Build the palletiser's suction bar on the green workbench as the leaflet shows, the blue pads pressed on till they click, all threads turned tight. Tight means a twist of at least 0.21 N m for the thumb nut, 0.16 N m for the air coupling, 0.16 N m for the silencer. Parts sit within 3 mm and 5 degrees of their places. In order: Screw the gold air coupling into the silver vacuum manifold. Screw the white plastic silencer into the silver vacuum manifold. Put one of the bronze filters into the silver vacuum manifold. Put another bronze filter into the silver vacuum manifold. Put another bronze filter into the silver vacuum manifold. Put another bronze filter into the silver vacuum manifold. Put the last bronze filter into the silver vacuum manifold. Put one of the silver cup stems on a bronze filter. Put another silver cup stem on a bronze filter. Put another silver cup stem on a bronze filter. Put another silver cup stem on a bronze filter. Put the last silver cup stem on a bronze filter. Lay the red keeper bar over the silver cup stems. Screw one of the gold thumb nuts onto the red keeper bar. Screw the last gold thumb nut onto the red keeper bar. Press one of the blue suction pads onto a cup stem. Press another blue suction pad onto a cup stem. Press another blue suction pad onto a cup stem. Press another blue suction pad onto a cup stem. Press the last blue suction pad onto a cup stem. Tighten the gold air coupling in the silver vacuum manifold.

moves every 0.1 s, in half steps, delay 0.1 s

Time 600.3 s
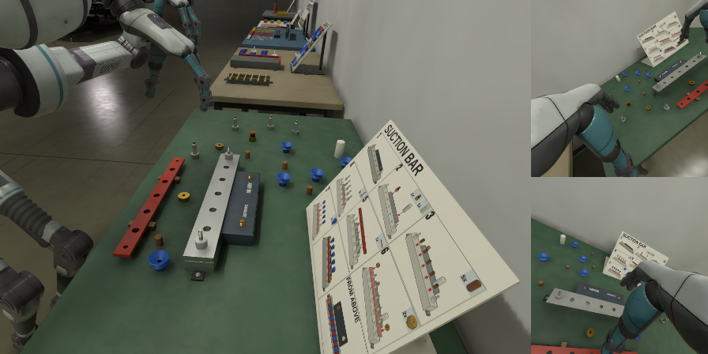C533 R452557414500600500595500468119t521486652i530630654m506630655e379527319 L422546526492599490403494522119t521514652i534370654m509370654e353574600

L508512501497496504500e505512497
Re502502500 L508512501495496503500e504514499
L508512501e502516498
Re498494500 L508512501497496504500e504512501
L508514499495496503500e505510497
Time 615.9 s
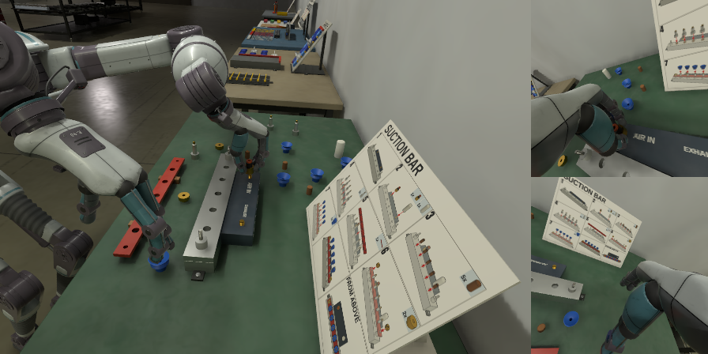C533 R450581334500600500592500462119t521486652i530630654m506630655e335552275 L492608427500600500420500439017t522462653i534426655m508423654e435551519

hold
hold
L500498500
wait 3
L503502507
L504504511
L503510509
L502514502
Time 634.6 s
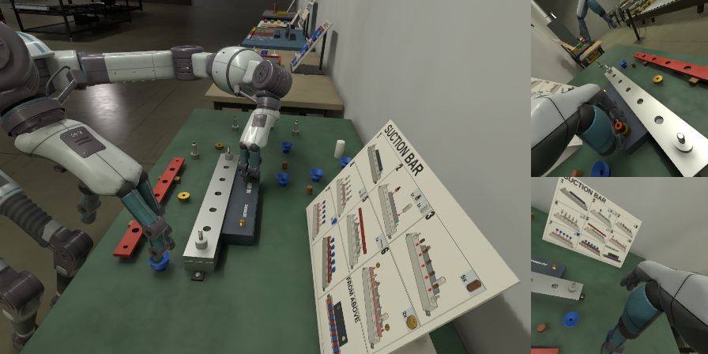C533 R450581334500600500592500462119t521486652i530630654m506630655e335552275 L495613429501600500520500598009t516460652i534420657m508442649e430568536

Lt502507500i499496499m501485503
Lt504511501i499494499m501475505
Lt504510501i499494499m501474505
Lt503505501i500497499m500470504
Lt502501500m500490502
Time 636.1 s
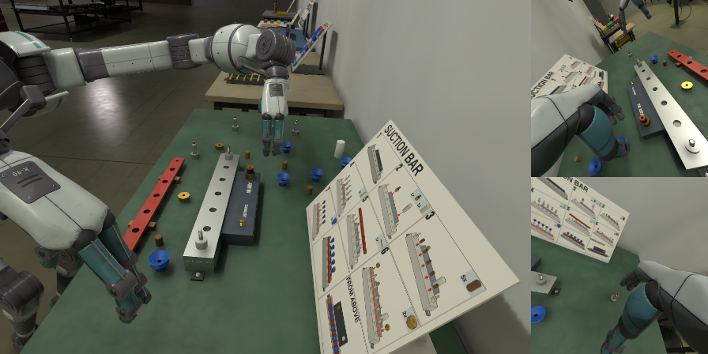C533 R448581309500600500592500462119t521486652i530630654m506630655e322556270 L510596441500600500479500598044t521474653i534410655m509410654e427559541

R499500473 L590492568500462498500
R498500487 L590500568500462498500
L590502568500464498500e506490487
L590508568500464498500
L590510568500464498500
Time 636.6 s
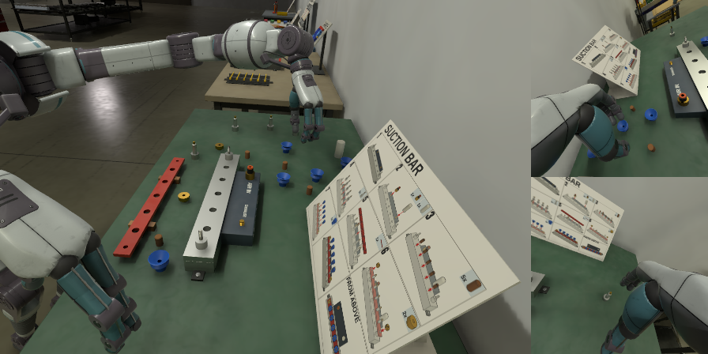C533 R448581304500600500592500462119t521486652i530630654m506630655e321556270 L534594460499600499448500585044t521474653i534410655m509410654e428557538

L590518568502462498500
L588518566502462498500
L582522563503464496500e516500464
L574526556503464496500e514498464
L559526545502464498500e509498469
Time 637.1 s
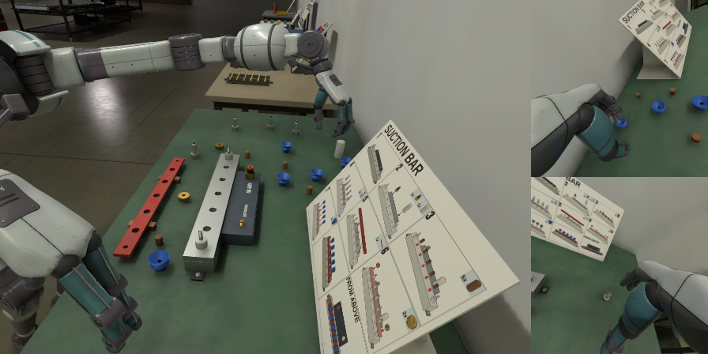C533 R448581304500600500592500462119t521486652i530630654m506630655e321557269 L556599477498600499422499563044t521474653i534410655m509410654e433558528

L545524532502464498500
R498502500 L529524521503468496500
L516520511503476496500
L506512503500488498500
L500506500500496498500
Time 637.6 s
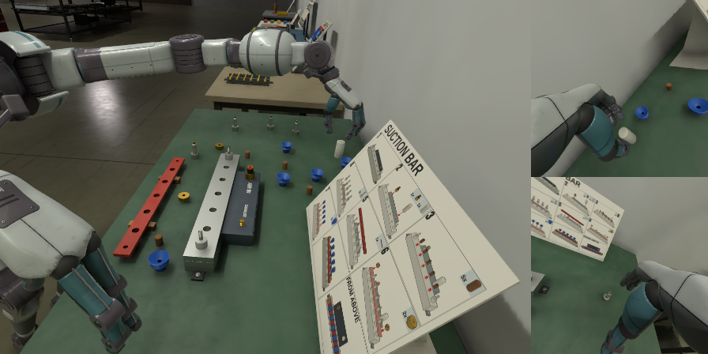C533 R448581304500600500592500462119t521486652i530630654m506630655e321557269 L565605484499600499408499540044t521474653i534410655m509410654e434558525

L500502500
hold
hold
hold
R500500498 L500500498
L498500498
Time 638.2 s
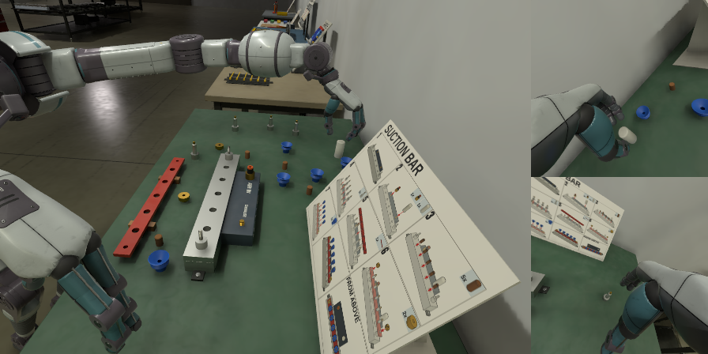C533 R448581304500600500592500462119t521486652i530630654m506630655e321557269 L565605484500600500408500539044t521474653i534410655m509410654e434558526

hold
hold
hold
L508524499t500498500i500502500m500502500
L516544501t500495500i500505500m500505500
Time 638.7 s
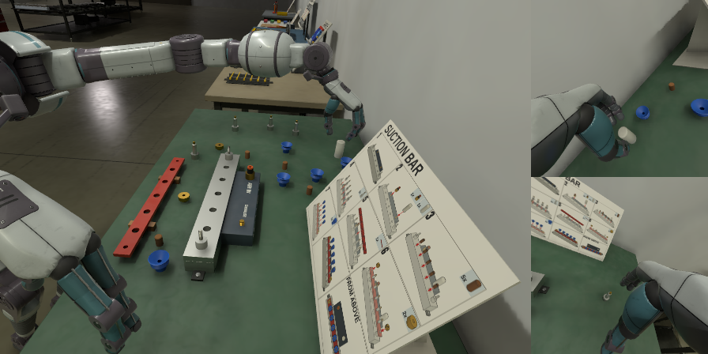C533 R448581304500600500592500462119t521486652i530630654m506630655e321557269 L566606484500600500408500539044t521474653i534410655m509410654e434559525

L514550500
L508538501t500496500i500505500m500505500
L502522500500500500500t500496500i500505500m500505500
L498512500i500505500m500505500
Lt500496500i500505500m500505500
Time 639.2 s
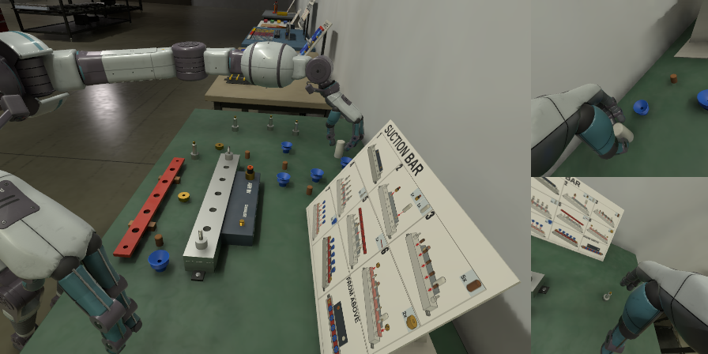C533 R448581304500600500592500462119t521486652i530630654m506630655e321557269 L567615484499600500408500539029t521468653i534418655m509418654e435563523

L500504500t500496500i500505500m500505500
Lt500496500i500505500m500505500
Lt500496500i500505500m500505500
Lt500501500i500505500m500499500
Lt500499500i500501500m500501500
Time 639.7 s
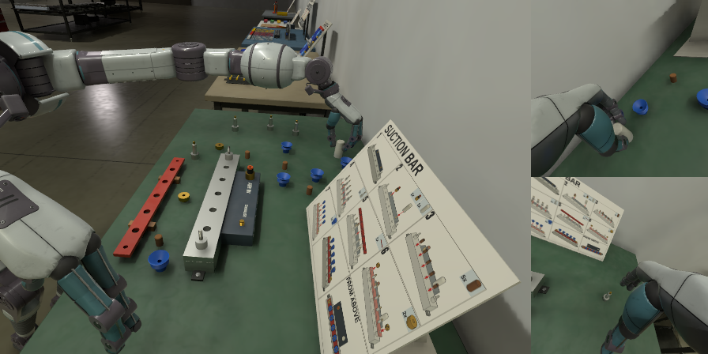C533 R448581304500600500592500462119t521486652i530630654m506630655e321557269 L567616484499600500408500539021t521465654i534424655m509423655e435564523

Lt500494498i500502499m500503498
Lt501489497i499503498m500505498
Lt501491498i499502499
Lt501491498i499503499
L500498498
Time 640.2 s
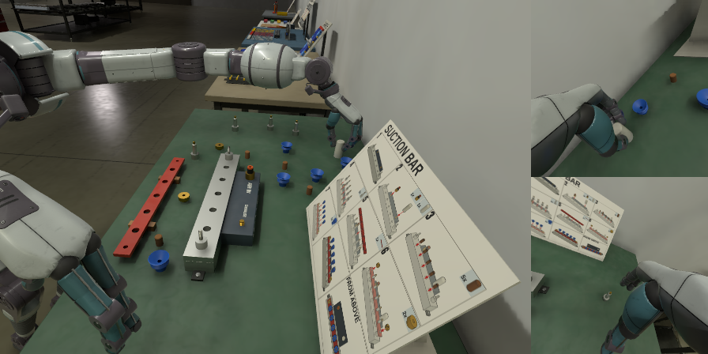C533 R448581304500600500592500462119t521486652i530630654m506630655e321557269 L567616484499600500408500539020t522464653i533424654m509423654e435564523

L497488493500496500500
L490476486500494500500
L477468472500490500500e487472526
L464466453500488500500e482460531
L451466434500486500500t500491498i500504499m500505498
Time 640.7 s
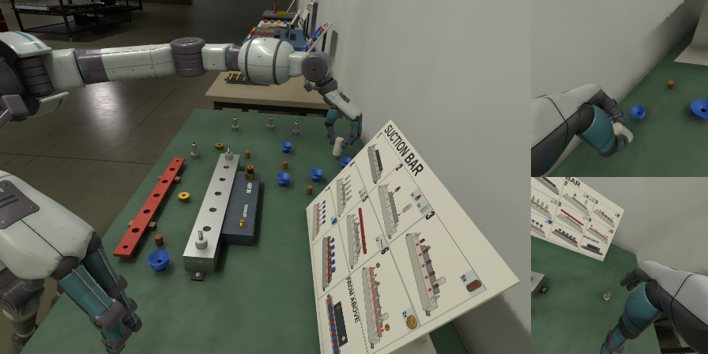C533 R448581304500600500592500462119t521486652i530630654m506630655e321557269 L563610478499600500405500533019t522464653i533424654m509423654e433558527

L441468421500486500500t500490498i499505499
L435476418500486500500t501488497m500506498
L436478416500486500500e491466507
R500500500 L436480414500486502500i499505498m499506498e494466497
L436482414500486502500e500472488
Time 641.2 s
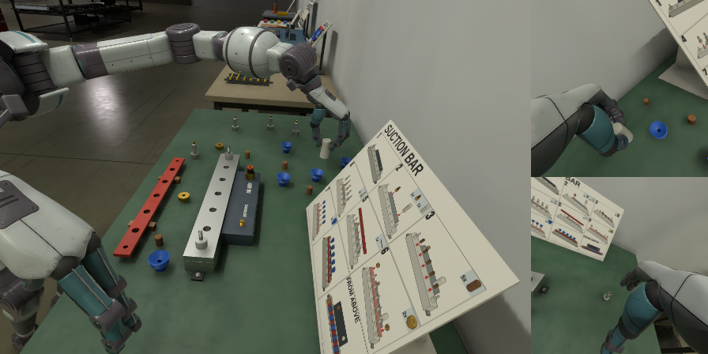C533 R448581304500600500592500462119t521486652i530630654m506630655e321557269 L546604456500600500402500520019t522463653i533424655m509423655e430549532

L436484412500486502500e501476484
L436486412500486502500e504472474
L436488414500486500500e505470470
L434490413500486500500
L434492411500486502500
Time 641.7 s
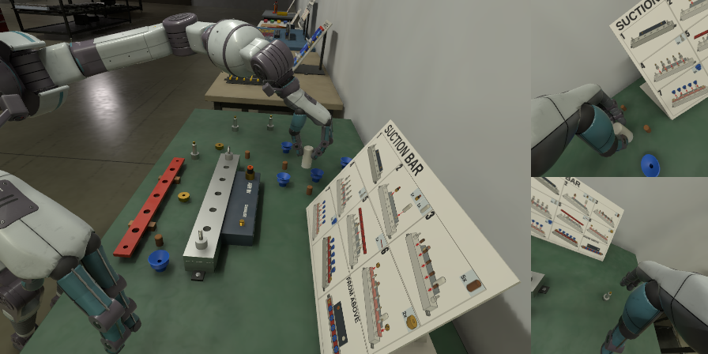C533 R448581304500600500592500462119t521486652i530630654m506630655e321557269 L529600433500600499400500507019t522463653i533424654m509423655e431542526

L436490412502486502500e511474449
L434494413502486502500e510470445
L434494413500486500500e510474443
L434496413500486500500e511480439
L436496412500486500500e509480435
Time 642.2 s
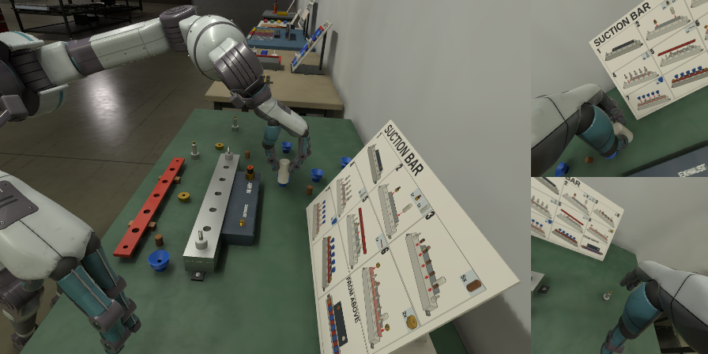C533 R448581304500600500592500462119t521486652i530630654m506630655e321557269 L511598409500600499400500493019t522463653i533424654m509423655e433536512

L436502412502486502500e511486425
L436504412502486502500e510488422
L439506418500486500500e507488424
L444506427500486500500e504490430
L453510441500486500500e503494438
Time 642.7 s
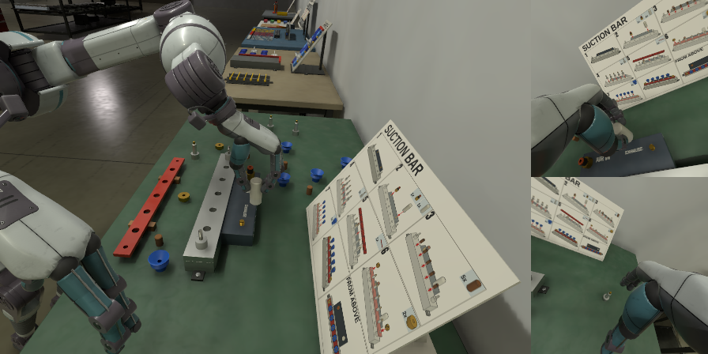C533 R448581304500600500592500462119t521486652i530630654m506630655e321557269 L495599387500600499402500480019t522463653i533424654m509423655e435533493

L466514453500486500500e501496445
L479516470500488502500e501500460
L489514484500492502500t500491498m500505498e502506476
L497508495t500492498i500504499
Lt500493498m500504498
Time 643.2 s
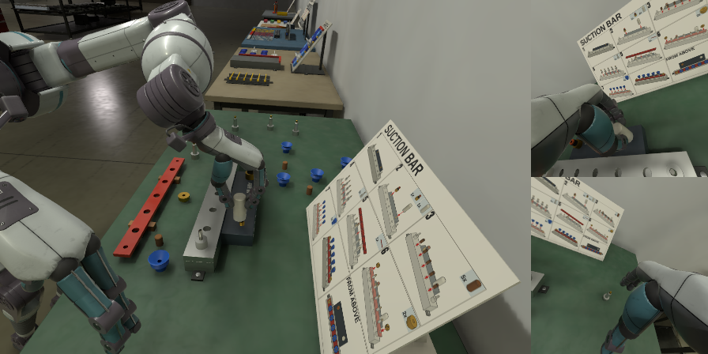C533 R448581304500600500592500462119t521486652i530630654m506630655e321557269 L490602380500600499404499471019t522463653i533424654m509423655e436533484

hold
hold
L504502499
L508504499
L508504501
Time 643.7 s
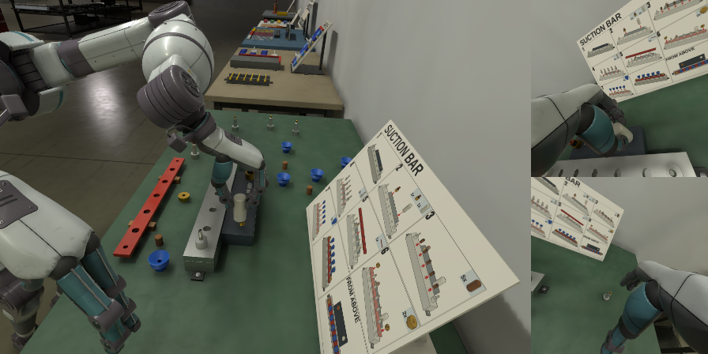C533 R448581304500600500592500462119t521486652i530630654m506630655e321557269 L490603380499600499404499471019t521464653i534425654m509423654e436534483

L504506501
L500508500
L498510500
L500512500
L500514500
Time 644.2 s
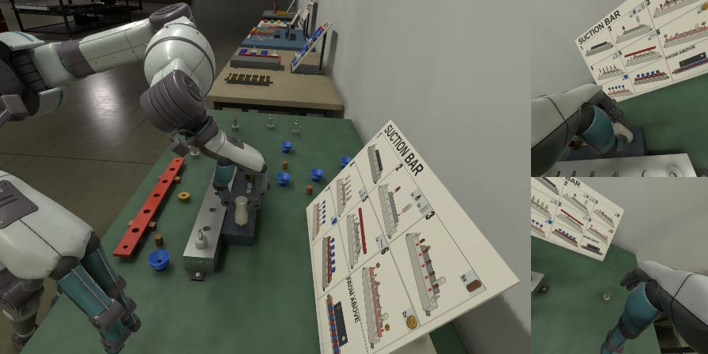C533 R448581304500600500592500462119t521486652i530630654m506630655e321557269 L491605380500600499404499471019t521464653i534425654m509423654e436535483

hold
hold
Lt500491498m500505499
hold
L500502500500506500500t500489497i499505498m500506498
L500502500500538500500t500489498
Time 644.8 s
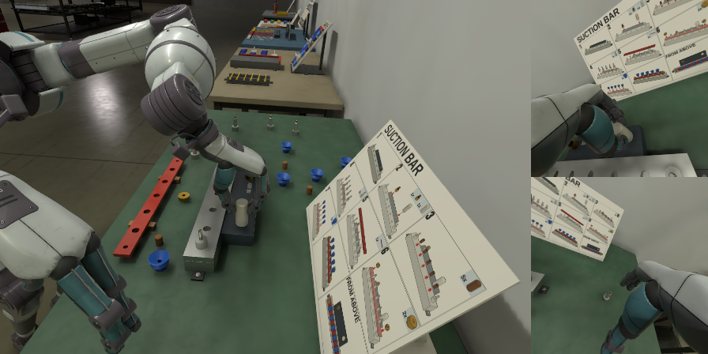C533 R448581304500600500592500462119t521486652i530630654m506630655e321557269 L491606380500600499404499473019t522463653i534425654m509423654e436535484

L500502500502574500500e499508573
L500502502500592500500t501489498i499505499
L500502502498588500500e500528583
L500502502498556502500
L500502500498522502500
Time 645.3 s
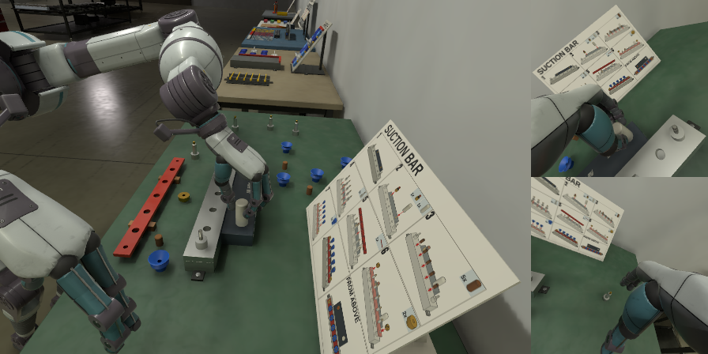C533 R448581304500600500592500462119t521486652i530630654m506630655e321556269 L491606380500600500407500537019t522463653i534424655m509423654e437540501

hold
L500502500
Lt500492498i499504499m500505498
L504494499t500497499i500502499m500502499
L511486496t500501500i500499500m500499500
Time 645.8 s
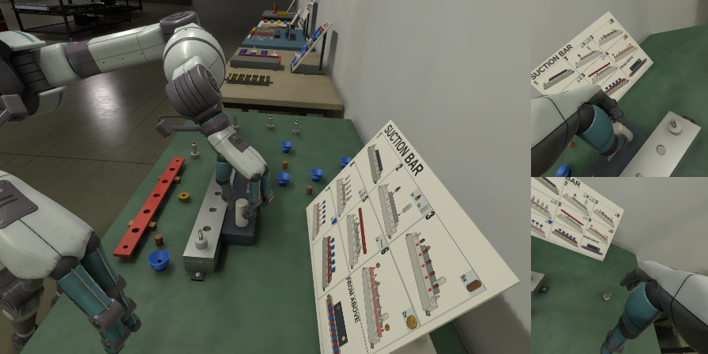C533 R448581304500600500592500462119t521486652i530630654m506630655e321557269 L491606380499600500408499539019t522464653i534424655m509423654e437540502

L519486493
L526490492t500498499i500498500m500498500
L530496501t500495499i500498500m500498500e501500492
L535496510t500493498i500496500m500496500e500500500
L539496507t499492498i500492500m500493500e500502498
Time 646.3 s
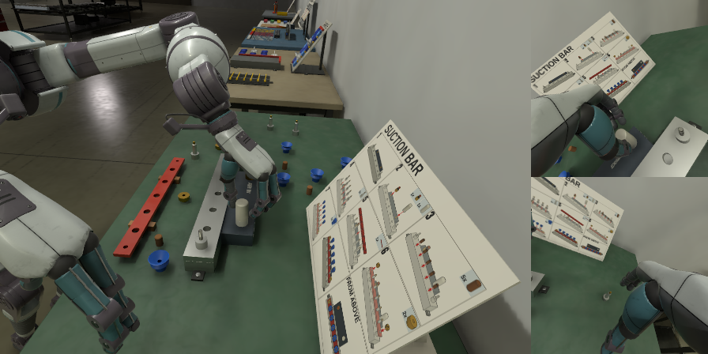C533 R448581304500600500592500462119t521486652i530630654m506630655e321557269 L496604380499600500408499539039t523481655i534422654m509421654e437540500

L543498497t498490497i500490500m500491500e503502484
L541498475t501486497
L528496454t505484497
L496498442t508488499
L464500449t508495500
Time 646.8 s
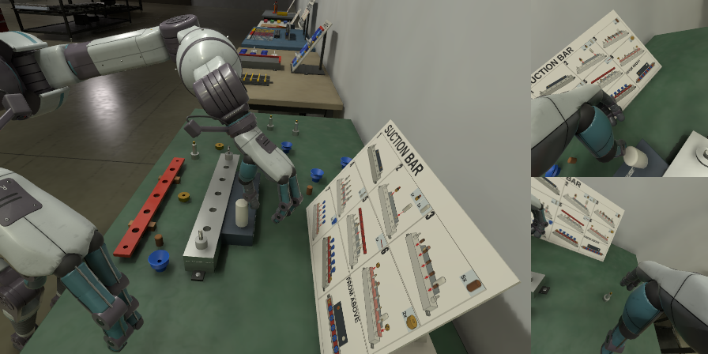C533 R449581304500600500592500462119t521486652i530630654m506630655e321557269 L503604373499600500408499539035t521467651i534412654m509412654e438542492

L453498490t502502501e495484505
L457496527t499505502
L480498545t498506502
L501500543
L516504535t493505500
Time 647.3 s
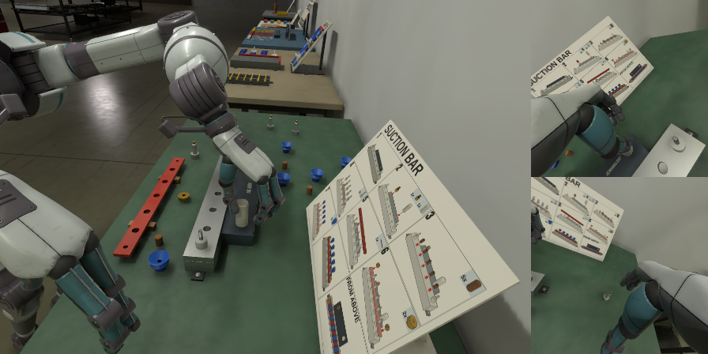C533 R448581304500600500592500462119t521486652i530630654m506630655e321557269 L494603376500600499408500539039t530472653i534412654m509412654e437540498

L527506529t489502500
L537508519t487497499
L544506504t488490499e502502488
L544504479t493484498
L530500457t500484498
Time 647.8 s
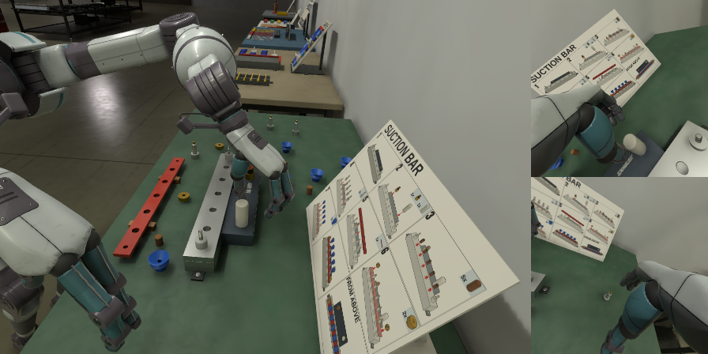C533 R449581305500600500592500462119t521486652i530630654m506630655e321557270 L502604379499600499408499539044t514476653i534412654m509412654e437541497

L495502446t504490499
L466500451t506495500
L453498488t506502501e498490502
L457498525t504504501e494486533
L478498545t502505501e494492546
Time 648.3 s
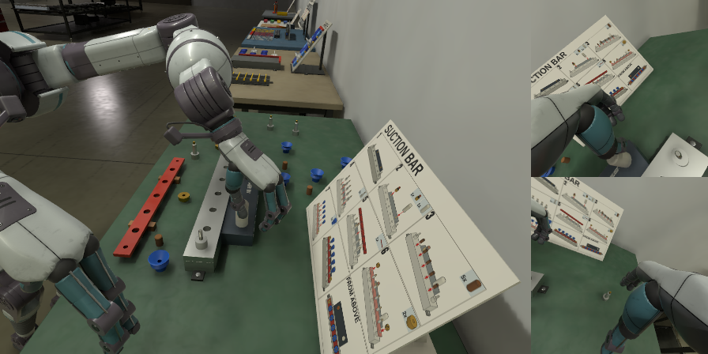C533 R448581304500600500592500462119t521486652i530630654m506630655e321557269 L495604372500600500408500539034t522466652i534412654m509412654e437540494

L500502545t499507501e495498540
L518504536t494507501
L529506529t490504500
L537508519t488498499
L544508504t488491498
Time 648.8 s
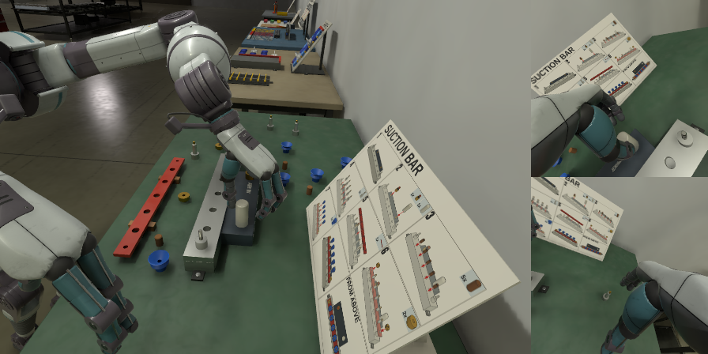C533 R448581304500600500592500462119t521486652i530630654m506630655e321557269 L497604380499600499408499539054t524486654i534412654m509412654e437540500

L544506479t492484498
L532504457t499483499
L497500447t504486499e502492454
L464498451t506492500
L451498487t506498500
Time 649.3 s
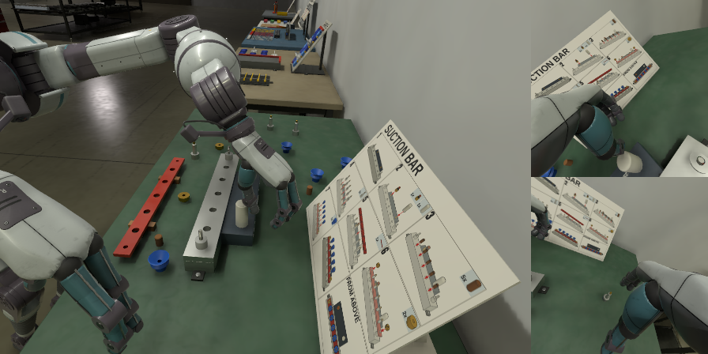C533 R448581304500600500592500462119t521486652i530630654m506630655e321557269 L500605371499600500408499539034t516466652i534412654m509412654e438541490

L457500525t505503501
L480500545t503506501
L501500543t500509501
L509502528t494510501
Lt489507501
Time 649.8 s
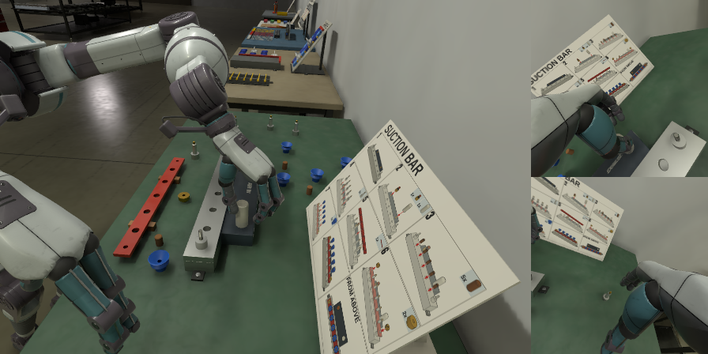C533 R448581304500600500592500462119t521486652i530630654m506630655e321557269 L494604377500600499408500539042t530474653i534412654m509412654e437540498

L508504510t488501500
Lt489497499
L506502503t491494499
Lt494491499
Lt496490499
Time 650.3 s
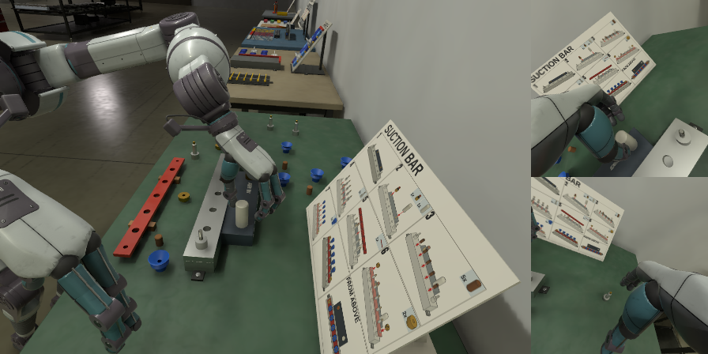C533 R448581304500600500592500462119t521486652i530630654m506630655e321557269 L495605379499600500408499539048t517480654i534412654m509412654e437541499

Lt499489499
Lt500488499
Lt502487498
L508500501t503486498
L515500509t503485498
L524500512t504484498e499498504
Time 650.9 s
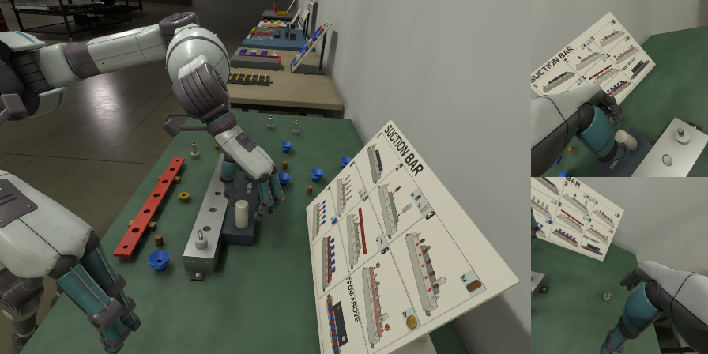C533 R448581304500600500592500462119t521486652i530630654m506630655e321557269 L495605379499600500408499539046t518478654i534412654m509412654e437541500

L532500512t503483498e499500504
L537498509t504482497
L532494514t506482497
L513490517t506490498
L478484519t502503501e492484523
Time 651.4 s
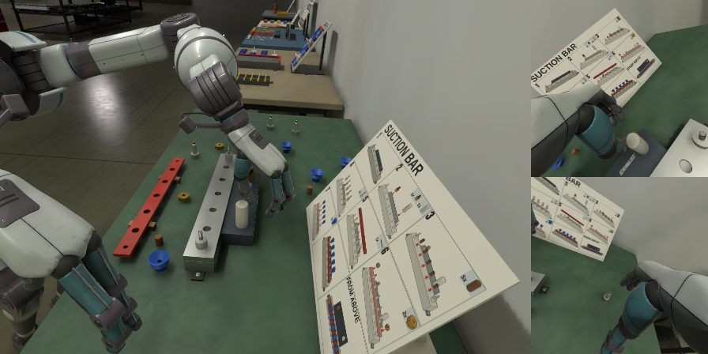C533 R448581304500600500592500462119t521486652i530630654m506630655e321557269 L501604383499600500408499539029t522461651i534412654m509412654e437541502

L452486510t499510502
L443500488t498512502
L461514469
L498518465
L528514479
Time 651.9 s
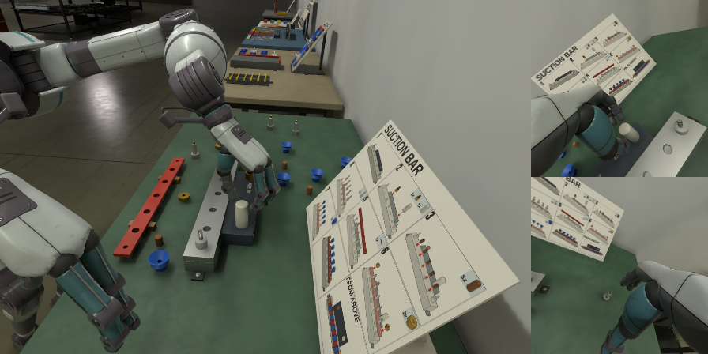C533 R448581304500600500592500462119t521486652i530630654m506630655e321557269 L491604381500600499408500539039t521471653i534412654m509412654e436540501

L533506498e502502488
L528500513
L532502514t500490499
L534500512t500487499
L532498516t501485499
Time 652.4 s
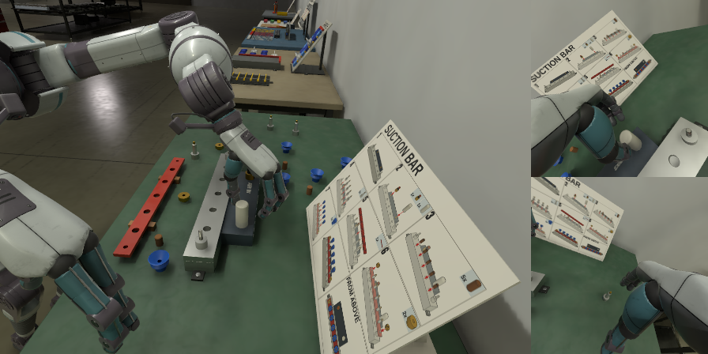C533 R448581304500600500592500462119t521486652i530630654m506630655e321557269 L498604381499600500408499539049t519481653i534412654m509412654e437541500

L513492519t503486499
L478486519t502495500
L452484510t501502500e492484523
L443498488t500505500e496484501
L458514470t499505500e501492480
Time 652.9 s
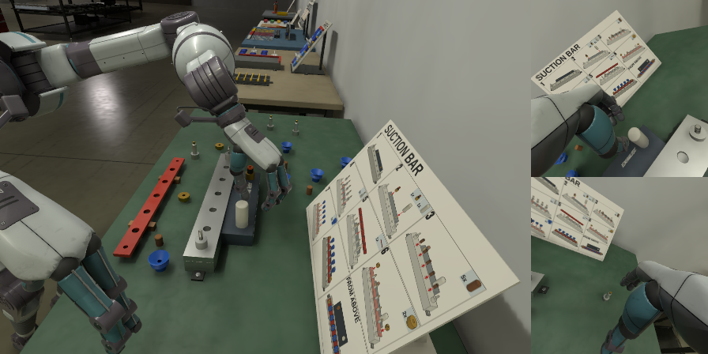C533 R448581304500600500592500462119t521486652i530630654m506630655e321557269 L495602384500600499408500539036t522468653i534412654m509412654e436539504

L498520467
L528514479
L533504498
L529500511t501495500
L532502514t500490500
